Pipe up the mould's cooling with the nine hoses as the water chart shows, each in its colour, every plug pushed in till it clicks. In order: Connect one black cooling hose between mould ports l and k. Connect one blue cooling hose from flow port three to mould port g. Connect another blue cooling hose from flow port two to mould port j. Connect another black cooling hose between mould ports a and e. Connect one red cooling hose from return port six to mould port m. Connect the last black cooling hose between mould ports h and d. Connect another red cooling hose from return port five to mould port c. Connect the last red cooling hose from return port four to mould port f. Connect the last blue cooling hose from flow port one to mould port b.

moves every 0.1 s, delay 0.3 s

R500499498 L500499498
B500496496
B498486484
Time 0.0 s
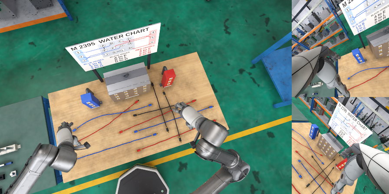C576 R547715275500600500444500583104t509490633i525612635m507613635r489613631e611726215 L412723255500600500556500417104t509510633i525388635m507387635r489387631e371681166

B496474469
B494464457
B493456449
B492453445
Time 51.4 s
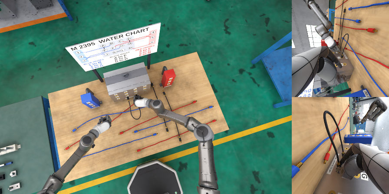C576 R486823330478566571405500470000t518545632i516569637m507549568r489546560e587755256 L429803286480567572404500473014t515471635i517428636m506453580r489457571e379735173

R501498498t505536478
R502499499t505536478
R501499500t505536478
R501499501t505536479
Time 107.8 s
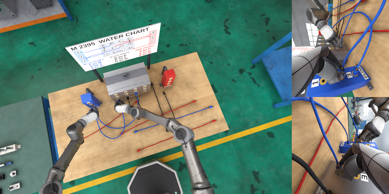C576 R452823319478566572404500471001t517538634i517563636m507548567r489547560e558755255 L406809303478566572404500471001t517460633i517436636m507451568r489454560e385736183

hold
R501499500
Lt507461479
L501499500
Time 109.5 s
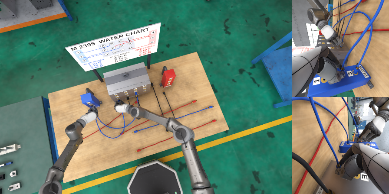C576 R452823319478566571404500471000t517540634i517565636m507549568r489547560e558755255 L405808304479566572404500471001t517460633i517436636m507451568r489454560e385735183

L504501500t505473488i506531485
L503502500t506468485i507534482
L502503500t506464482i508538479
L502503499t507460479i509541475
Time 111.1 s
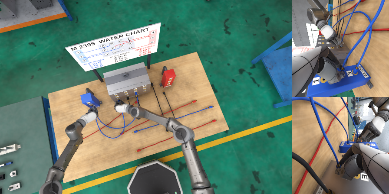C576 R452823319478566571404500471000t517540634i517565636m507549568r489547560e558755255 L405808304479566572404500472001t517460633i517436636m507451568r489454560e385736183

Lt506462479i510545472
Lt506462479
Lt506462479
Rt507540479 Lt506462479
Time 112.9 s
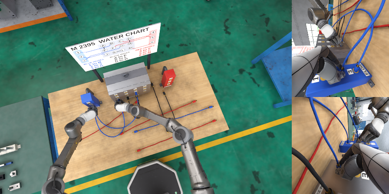C576 R452823321477567571405500470000t517541633i517565636m507549567r489547560e556757254 L404808306479566572404500472001t517460633i517435636m507451568r489454560e387735186

Rt504534483i507462481 Lt504468485i507538481
R499500502500500500500t501514495i502484495 Lt501487496i502516495
R499500502499499500500t500499500i500501500 L501500502500500500500t500501500i500499500
hold
Li500499500
Rt500501500i500501500 Lt500500499i500499500
R501497497t500499500i499503500 L502497499t500501500i500498500
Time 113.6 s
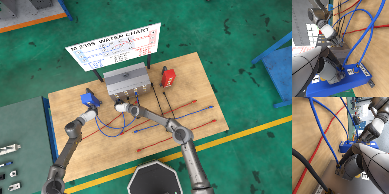C576 R451823321477567570405500469002t517538634i517565636m507548567r489547560e556757254 L404808306480566572404500472003t517462633i517435636m507451568r489454560e387735186

R503488492t499494499i499506499m500500502r500499503 L502495497t499506500i499494499m500500502r500501503
R506477484t499492499m500497505r500497506 L503492496t498508500i499495499m500502507r500502506
R511470473500501500500t499493500i500502500m500500506r500497507 L503489493t499507501i499498500m500501505r500503507
R515469464500503500500t499497501m500500504r500498507 L504488491t500503501m499501507r500502507
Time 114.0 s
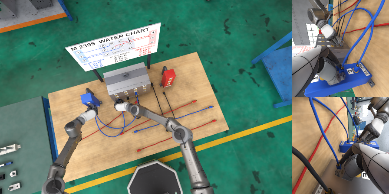C576 R451823322477567570405500469006t516536634i517568636m507548567r489547560e556756254 L404808307480567572404501472006t516463633i517432636m507451568r489454560e387735187

R518476466500509500500m499502505r500499505 L504488491t500500501i500501500m499499504
R520485474500515500500t500501500 L503489490m499499504r500500503
R519492481500518500500m500500502 L504491490m500500502
R519495486499519499500m500500502r500500501 L504491490m500500502
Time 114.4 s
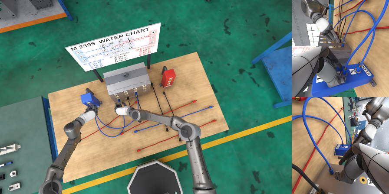C576 R455812311478567571404499471015t515529634i516572636m507547573r489544568e565740258 L405805305479566572404501472015t515471634i516428636m507452574r489457568e385732184

R518497490500519499500m500500502 L504490489
R518498491500519499500m500500502 L504490489m500500502
R517498491500519499500m500500502e483487496 L505491489
R517498492500520499500e481490496 L505492488m500501501
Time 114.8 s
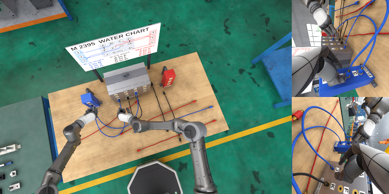C576 R463807302496567574400499496014t515529634i517572636m507548577r489543571e565726258 L406801301479566572404500472014t515470634i517428635m507452578r489457571e383729180

R516498492501520499500m500499501 L505492488
R516499493501519499500m500499501 L506492489
R516500493500519499500 L508493490
R516499493500519499500 L510493490
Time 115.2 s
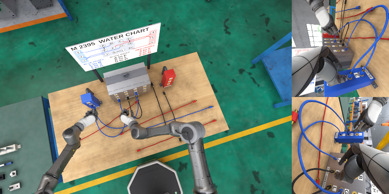C576 R472807299517567572403499524014t515530634i517572636m507548579r489543571e560720257 L407797296479566572404500472014t515470634i517428635m507453580r489457571e380726176

R516499493500519499500e485501497 L511495491
R516500493501519499500e482501496 L512497492500499500500
R516500493501519499500 L513498494
R516501493500519499500 L514499496
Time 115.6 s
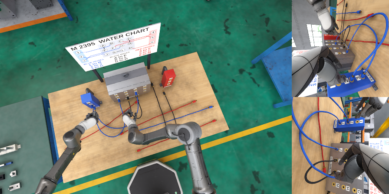C576 R479806296537567564413499550014t515530634i517572636m507547580r489543571e556720256 L410794292479566572404500472014t515470634i517428635m507453580r489457571e379724172

R517501494500519499500 L515500497501499500500
R517501495500520499500 L515500498
R517501494500520499500 L515500498500499501500
R517501493500519499500e491507498 L515500499500499501500
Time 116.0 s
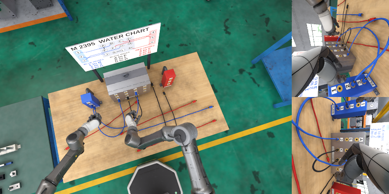C576 R487807292554567552431500572013t515530634i517572636m507547580r489543571e551721255 L415794289479566572404500471014t515470634i517428635m507453580r489457571e378725170

R517501494500519499500e491508498 L515500500501499500500
R517501494500519499500e491508498 L515500500501499500500
R517502494500519499500 L515501501500499500500
R518502494500519499500e493505498 L515501502500499500500
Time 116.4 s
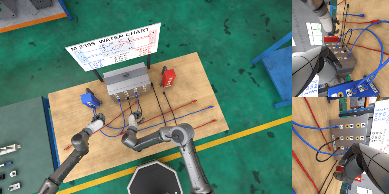C576 R495807289567566534454500589013t515530634i517572636m507547580r489543571e548723255 L421794289477566572405500469014t515470634i517428635m507453580r489457571e378728171

R519502494500519499500e489497496 L515500503500499500500
R519501495500519500500e487492495 L515500503501499500500
R518500494500519500500e487492495 L514500503501498501500
R519501493500519499500e487491494 L514500502
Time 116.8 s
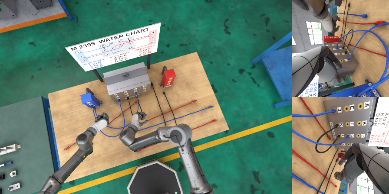C576 R502808286574566514481501598013t515530634i517572636m507547580r489543571e546725254 L427795290476566571405500467014t515470634i517428635m507453580r489457571e379732173

R520500494500518499500e493496497 L515500503500499500500
R521501494500519500500e497497498 L514501503
R523501494500519500500e497495498 L515500503501499500500
R523500493500519500500e501498500 L515500503
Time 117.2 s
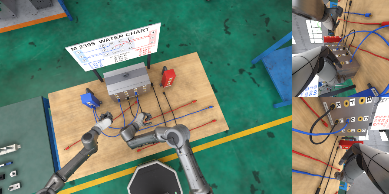C576 R511809283575565492510500600013t515530634i517572636m507547580r489543571e541720252 L433795292474565571406500466014t515470634i517428635m507453580r489457571e380734176

R523500492500519500500 L514500503500499500500
R525501492499519499500 L514501503
R526501492499518499500e506500502 L514501503500499501500
R527500492500518500500e506494501 L514502503
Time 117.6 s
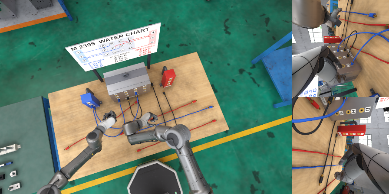C576 R520809280570565472537500593013t515530634i517572636m507547580r489543571e542717252 L439796293473565571407501464014t515470634i517428635m507453580r489457571e382737179

R526501492500519500500e510499503 L513503502501499500500
R525503492499519500500 L512505501501499500500
R523505493499519500500 L509508502
R521508494500519500500 L506512501500499500500
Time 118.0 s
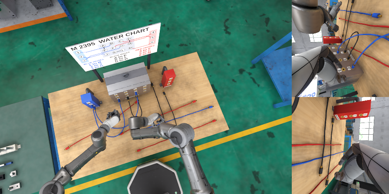C576 R530810276560565453561500579013t515530634i517572636m507547580r489543571e547716253 L444797295472565571407500463014t515470634i517428635m507453580r489457571e385739183

R517512495500518499500 L504513500
R514516496499518499500 L502512499
R508519498500517500500 L500511499
R504521499500515500500 L501510499
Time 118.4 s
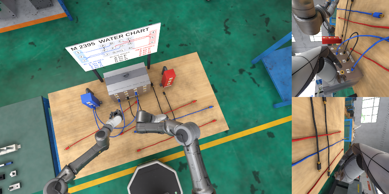C576 R540812272544565438581501558013t515530634i517572636m507547580r489543571e554718256 L448801296471565570408500462014t515470634i517428635m507453580r489457571e387744185

R503517499500511500500 L501508499
R502511499500507500500 L501504499
R501505499
hold
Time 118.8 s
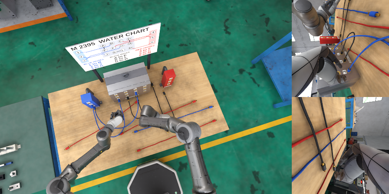C576 R543821271527564428594500535013t515530634i517572636m507547580r489543571e557727257 L448806296471565570408500461014t515470634i517428635m507453580r489457571e388750185

L500499499
hold
hold
hold
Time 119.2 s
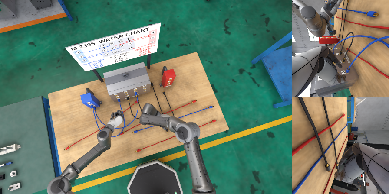C576 R543824271522564426596500529013t515530634i517572636m507547580r489543571e557730257 L448808296471565571408500461014t515470634i517428635m507453580r489457571e388751185

hold
L501498498
hold
L500499499
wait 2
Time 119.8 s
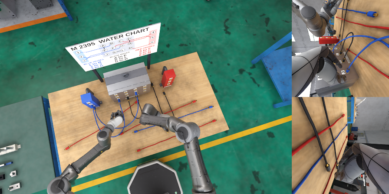C576 R543824271522564426596500529013t515530634i517572636m507547580r489543571e557730257 L448808296471565570408500461014t515470634i517428635m507453580r489457571e388751185

R501505498500504500500
R501511496501508500500
R501518496501508500500
R501522496500506500500t500501500i500498500
R500518497t501504500i500495500
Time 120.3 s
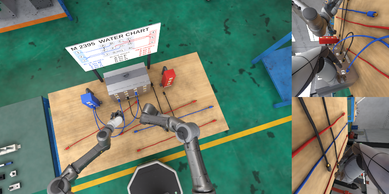C576 R543826270519564426597500525013t515530634i517572636m507547580r489543571e557731257 L448808296471565570408500461014t515470634i517428635m507453580r489457571e388751185

R500512498i500495500e492512497
R501506499t500504501i500494500
Rt500503501i500494500
Rt501504500i501493499 L501499499
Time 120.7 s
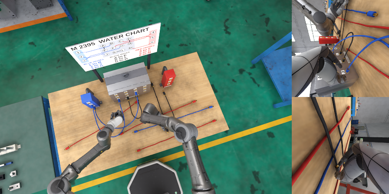C576 R542834269514564424598500518010t516532634i517569636m507547580r489543571e557739257 L448808296471565570408500461014t515470634i517428635m507453580r489457571e388751185

Rt501506499i501491499
Rt501507499i501491499
Rt500502499i501495498
R500499499t502518494i504479492m500500498r500500498
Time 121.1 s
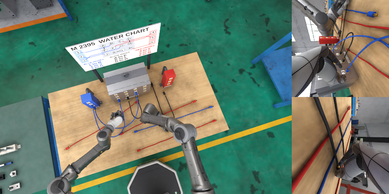C576 R542835269514564425598500518005t516535635i517566636m507547580r489543571e555740257 L448808296471565571408500461014t515470634i517428635m507453580r489457571e388751185

R500497499t504534484i507464481m500500496r500500497
R500491501t506544476i510456473r500500497
R501486503t505537482i507462479m500500497r500500497
R501484503t503529488i505469485m500500497r500500497
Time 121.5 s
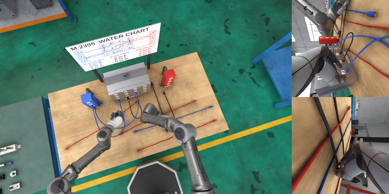C576 R542834270514564425598500518002t516537634i517563636m507547579r489543570e555740257 L448808296471565570408500461014t515470634i517428635m507453580r489457571e388751185

R500485503t502521492i504476490m500500497r500500497
R500490502t502520493i504478491m500500497r500501497
Rt502521492m500500497r500501497
Rt503520493i497477490m500500497r500501497
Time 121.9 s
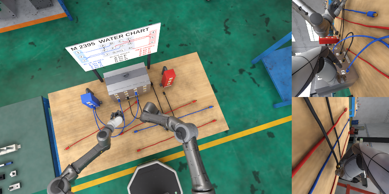C576 R542829271514564425598500519001t516538634i518563636m507547575r489543566e556736257 L448808296471565571408500461014t515470634i517428635m507453580r489457571e388751185

hold
Rt504520493i492477489m500501497r500501498
Rt505519493i489477489
R501499498t506520493i494476489m500501498r500501499
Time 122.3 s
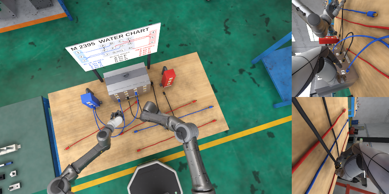C576 R542828272514564425598500518000t517539634i532560636m507547571r489545562e557735257 L448808296471565570408500461014t515470634i517428635m507453580r489457571e388751185

Rt507522492i504479492m500501499r500501499
R501499498t507522492
Rt507522492i503479491
Rt507521492i500477490
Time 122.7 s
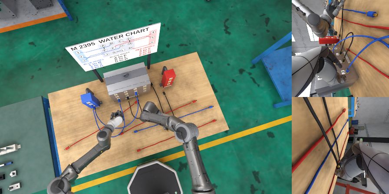C576 R542828271514564425598500518002t516537634i517563636m507548568r489546561e557735257 L448808296471565570408500461014t515470634i517428635m507453580r489457571e388751185

Rt507521492
Rt507521492
Rt508521492i499477489
Rt508521492i498476489
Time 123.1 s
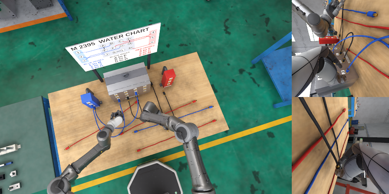C576 R542828271514564425598500518002t516538634i522563636m507549568r489546560e557735257 L448808296471565570408500461014t515470634i517428635m507453580r489457571e388751185

Rt509522492i501478491
Rt509522492i504479492
Rt509522492i502478491
Rt509521492
